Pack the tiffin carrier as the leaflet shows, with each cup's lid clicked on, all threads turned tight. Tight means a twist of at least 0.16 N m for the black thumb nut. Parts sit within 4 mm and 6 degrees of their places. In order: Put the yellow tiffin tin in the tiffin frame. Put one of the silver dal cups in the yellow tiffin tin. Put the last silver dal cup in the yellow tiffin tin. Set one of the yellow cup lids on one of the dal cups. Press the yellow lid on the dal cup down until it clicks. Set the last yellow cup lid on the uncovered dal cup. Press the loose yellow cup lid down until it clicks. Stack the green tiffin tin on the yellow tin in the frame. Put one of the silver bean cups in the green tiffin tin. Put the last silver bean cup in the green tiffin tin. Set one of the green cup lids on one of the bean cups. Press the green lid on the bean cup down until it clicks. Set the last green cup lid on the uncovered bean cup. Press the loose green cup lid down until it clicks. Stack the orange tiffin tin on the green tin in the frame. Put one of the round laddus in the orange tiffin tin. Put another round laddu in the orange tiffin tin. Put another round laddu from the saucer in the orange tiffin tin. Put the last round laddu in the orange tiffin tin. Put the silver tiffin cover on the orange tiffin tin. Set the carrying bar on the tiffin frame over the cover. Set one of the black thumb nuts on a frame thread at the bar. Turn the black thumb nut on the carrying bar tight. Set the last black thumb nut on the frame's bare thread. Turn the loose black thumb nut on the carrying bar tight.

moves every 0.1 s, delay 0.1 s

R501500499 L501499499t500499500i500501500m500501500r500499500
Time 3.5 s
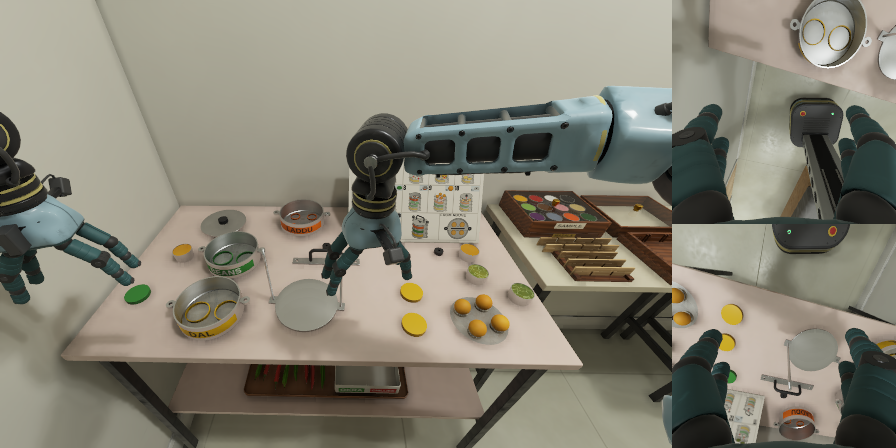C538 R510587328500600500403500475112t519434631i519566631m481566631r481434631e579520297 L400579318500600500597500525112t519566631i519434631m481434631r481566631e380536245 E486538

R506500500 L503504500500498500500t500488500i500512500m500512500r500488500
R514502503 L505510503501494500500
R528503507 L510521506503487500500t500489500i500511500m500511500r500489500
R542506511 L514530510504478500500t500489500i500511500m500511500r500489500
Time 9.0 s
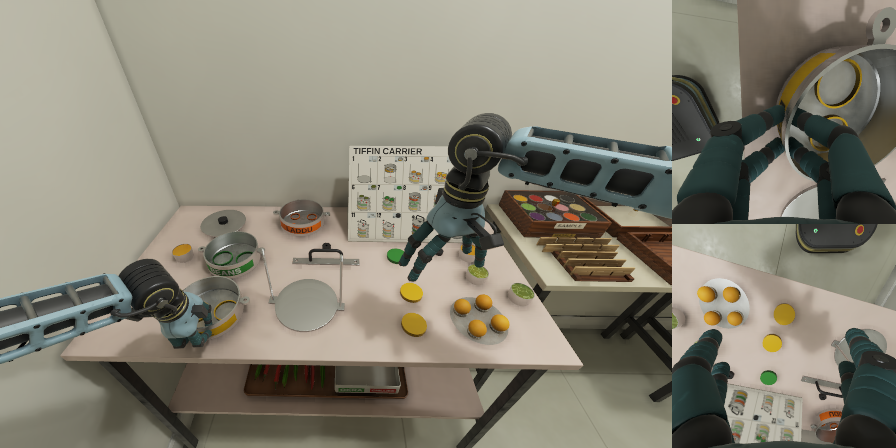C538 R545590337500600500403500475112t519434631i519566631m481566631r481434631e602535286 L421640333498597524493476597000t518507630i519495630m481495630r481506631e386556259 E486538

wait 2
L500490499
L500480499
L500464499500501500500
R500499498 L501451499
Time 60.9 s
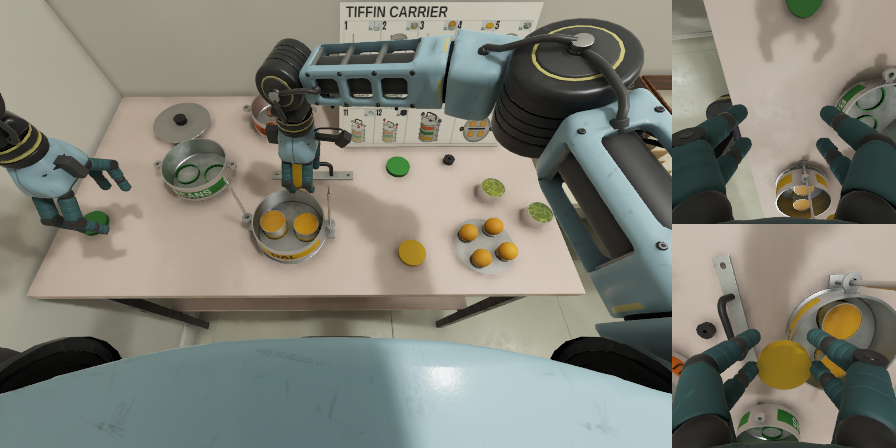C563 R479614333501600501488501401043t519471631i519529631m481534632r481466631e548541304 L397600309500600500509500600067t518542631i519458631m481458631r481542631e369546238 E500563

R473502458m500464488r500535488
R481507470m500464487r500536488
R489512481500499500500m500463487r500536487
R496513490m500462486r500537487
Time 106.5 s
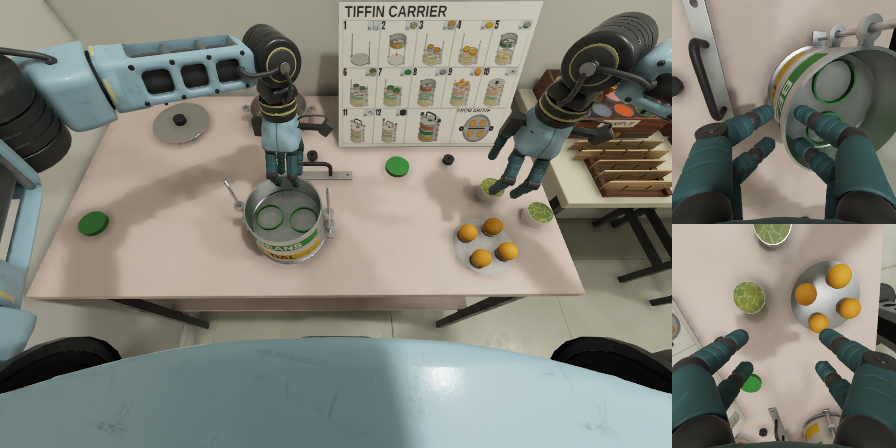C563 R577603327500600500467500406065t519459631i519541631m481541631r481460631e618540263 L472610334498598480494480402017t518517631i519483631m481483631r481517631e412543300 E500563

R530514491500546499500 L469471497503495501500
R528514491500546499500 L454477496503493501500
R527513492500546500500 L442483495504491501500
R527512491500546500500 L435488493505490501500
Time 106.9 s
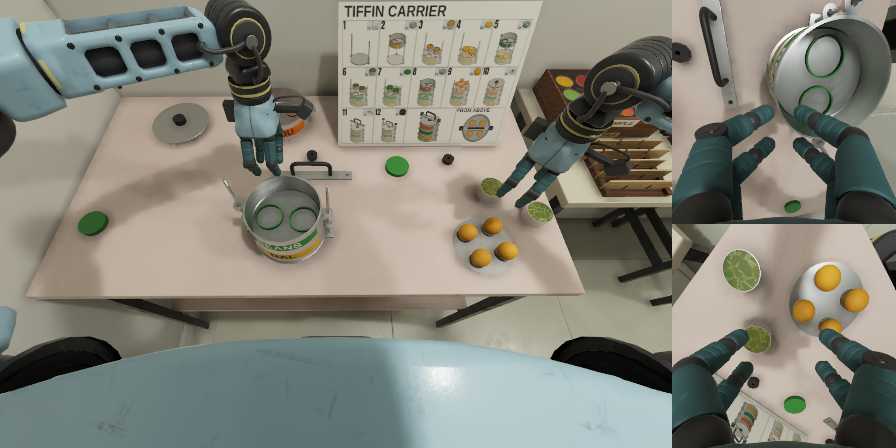C563 R586607325500600500429500430065t519459631i519541631m481541631r481460631e620542258 L462602334498599483500483401017t518517631i519483631m481483631r481517631e405539296 E500563

R527513491500547500500 L432492493505490501500
R528514491500547499500 L432496493506489501500
R529515491500547499500 L431498493506489501500
R532517491500546499500 L431499493506489501500e464501457
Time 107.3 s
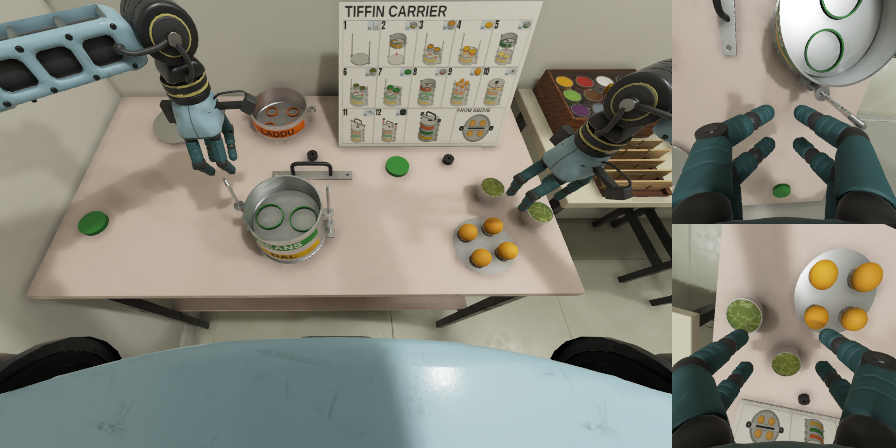C563 R596613322500600500402500482065t519459631i519541631m481541631r481460631e622544251 L438600332500600490514491401017t518517631i519483631m481483631r481517631e386539281 E500563

R533519490500543499500 L431500493505489501500
R529520491500532500500 L431500493505490501500
R523519493500519500500 L432500494505491501500
R514513495501509500500 L436500494504492500500
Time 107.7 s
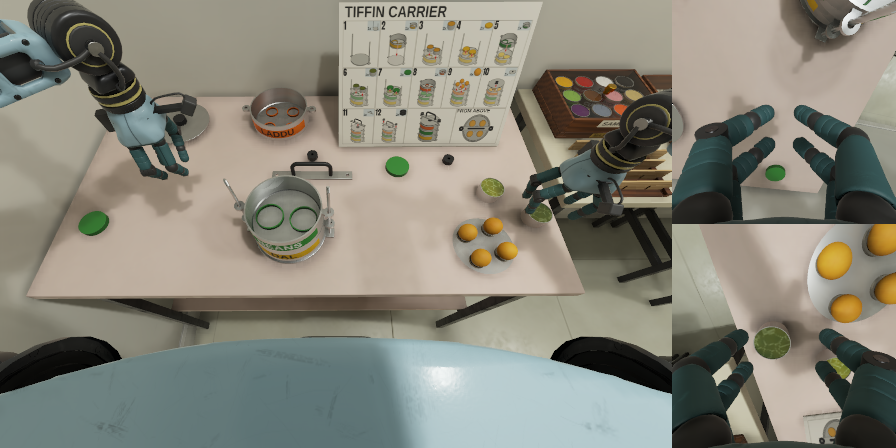C563 R606619320499600500402500522065t519459631i519541631m481541631r481460631e623546248 L415600331500600497525497403017t518517631i519483631m481483631r481517631e376540267 E500563

L442500494503493500500
L453500495502495500500
R501500499500500499500 L465500496502497501500
L479500498
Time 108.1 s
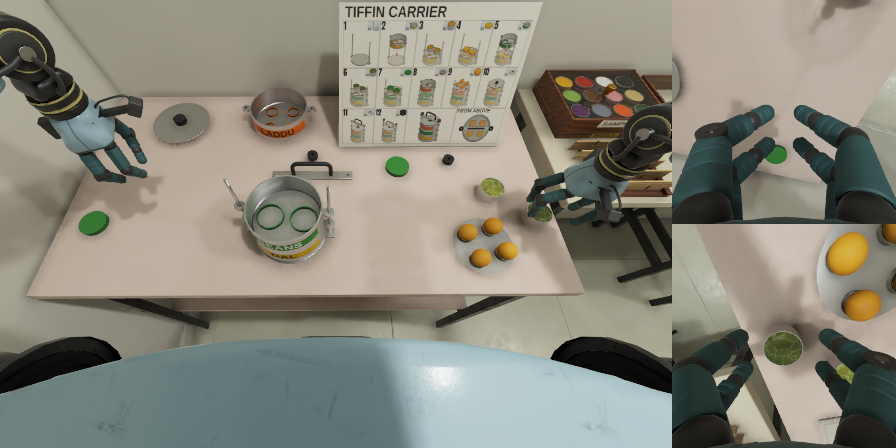C563 R608621319500600500403500525065t519459631i519541631m481541631r481460631e623546247 L399600329501600500531499405017t518517631i519483631m481483631r481517631e372542258 E500563

hold
L497499499
hold
hold
hold
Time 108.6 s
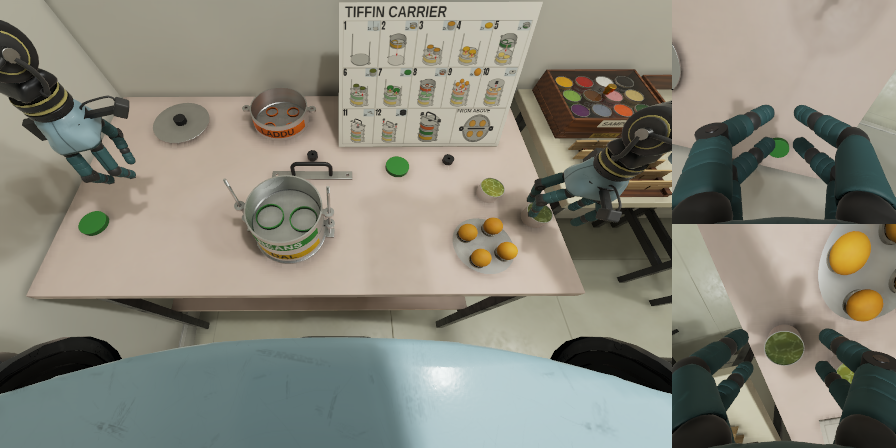C563 R608621319500600500403500525065t519459631i519541631m481541631r481460631e623546247 L396600329500600500532500405017t518517631i519483631m481483631r481517631e372542256 E500563

hold
hold
L501500499
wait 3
R499507499
R499515499
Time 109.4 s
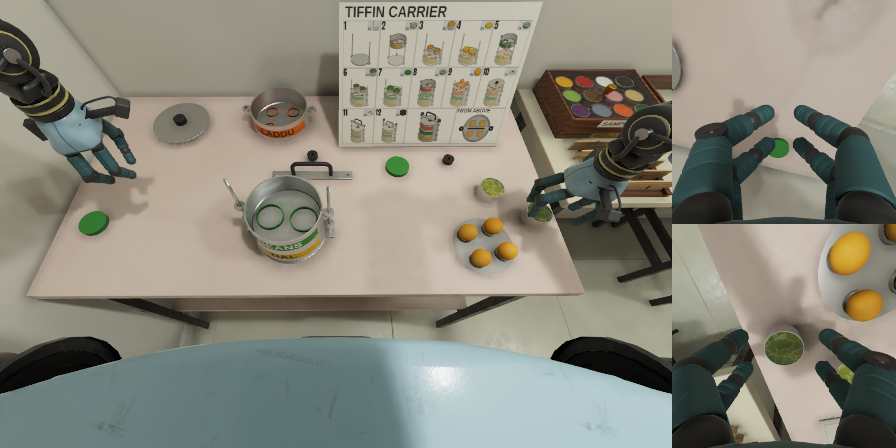C563 R608622319500600500403500525065t519459631i519541631m481541631r481460631e623546247 L397600329500600500532500405017t518517631i519483631m481483631r481517631e372542257 E500563

R500523499
R500525500
R500524499
R500519499
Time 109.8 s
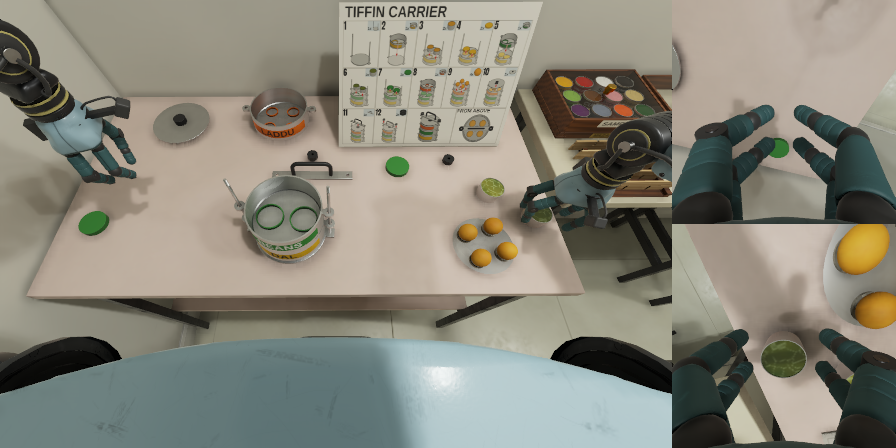C563 R608628320500600500403500525065t519459631i519541631m481541631r481460631e623547249 L397600329500600500532500405017t518517631i519483631m481483631r481517631e372542257 E500563

R500512499 L500499499
hold
hold
Rt500506500i500494500m500495500r500505500
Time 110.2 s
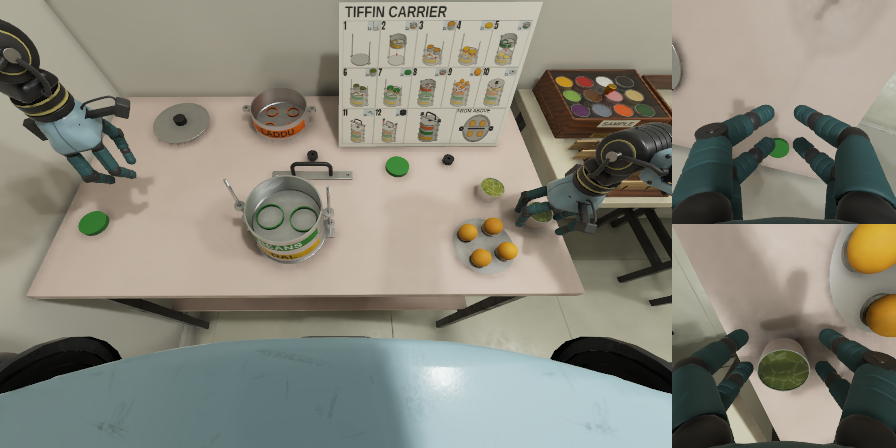C563 R608632320500600500403500525065t519459631i519541631m481541631r481460631e623547251 L397600329500600500532500405017t518517631i519483631m481483631r481517631e372542257 E500563

Rt500502500i500497500m500498500r500502500
Rt500507500i500489500m500490499r500510499
Ri500495500m500495500r500505500
Rt500505500i500495500m500495500r500505500
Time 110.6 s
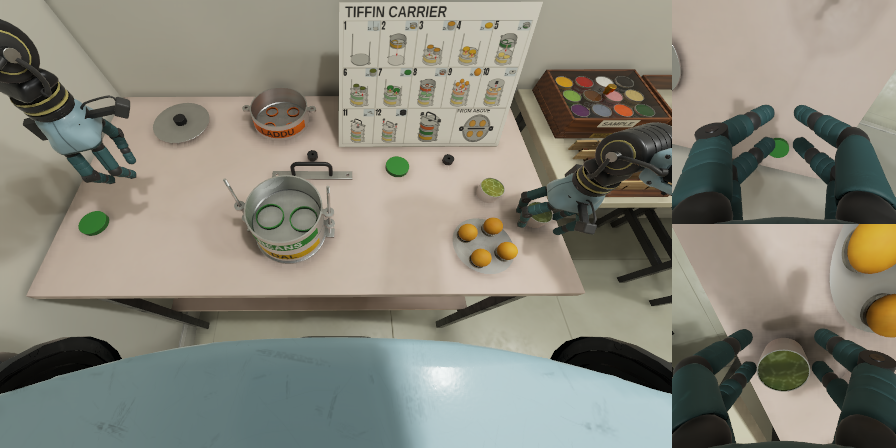C563 R608632320500600500403500525051t519466631i519533631m481534631r481466631e623547250 L397600329500600500532500405017t518517631i519483631m481483631r481517631e372542257 E500563

Rt500501500m500498500r500502500
Rt500506499i500490498m500489498r500511498
Rt500511498i500481496m500480496r500520496
Rt500514497i500478494m500475494r500525494
